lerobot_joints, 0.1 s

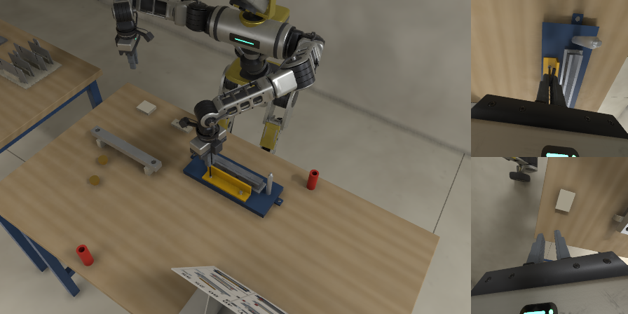R joints 106 88 -81 125 -75 110 -70, 299 -361 172, 0 0 -100, 94 34 0, 20. L joints 113 12 -121 65 121 -78 116, 545 85 111, 0 0 -100, -96 29 0, 4. Torso joints 362. Base. Camera 1252 502 1119, -58 -27 -77, -43 90 1
{"right_j1.pos": 106.4, "right_j2.pos": 87.6, "right_j3.pos": -81.4, "right_j4.pos": 124.8, "right_j5.pos": -74.6, "right_j6.pos": 109.8, "right_j7.pos": -69.7, "right_grip.pos": 19, "left_j1.pos": 112.6, "left_j2.pos": 11.8, "left_j3.pos": -121.0, "left_j4.pos": 64.7, "left_j5.pos": 121.4, "left_j6.pos": -78.0, "left_j7.pos": 116.4, "left_grip.pos": 4, "t1.pos": 361.9, "forward.pos": 0.0, "left.pos": 0.0, "turn_left.pos": 0.0}

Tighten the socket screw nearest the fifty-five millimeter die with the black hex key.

{"right_j1.pos": 106.3, "right_j2.pos": 87.6, "right_j3.pos": -81.5, "right_j4.pos": 124.8, "right_j5.pos": -74.6, "right_j6.pos": 109.8, "right_j7.pos": -69.7, "right_grip.pos": 19, "left_j1.pos": 110.3, "left_j2.pos": 13.2, "left_j3.pos": -116.6, "left_j4.pos": 64.9, "left_j5.pos": 117.2, "left_j6.pos": -80.0, "left_j7.pos": 88.8, "left_grip.pos": 0, "t1.pos": 362.1, "forward.pos": 0.2, "left.pos": 0.1, "turn_left.pos": 0.0}
